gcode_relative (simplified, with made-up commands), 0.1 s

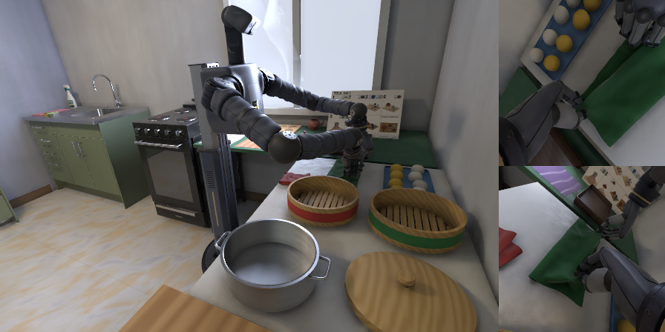R 507 -1 38, 0 0 -100, 9 100 0, 0, tips 15 54 119, 24 53 125, 4 52 123, -12 50 122, -28 52 109. L 534 192 39, -39 16 -91, -84 35 42, 0, tips 16 -45 122, 22 -55 125, 4 -55 124, -13 -51 122, -28 -52 109. Base. Camera 528 -1026 521, -38 84 -39, 92 38 -8

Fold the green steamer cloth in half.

T1 G91 G1 X0.5 Y-0.3 Z-0.2
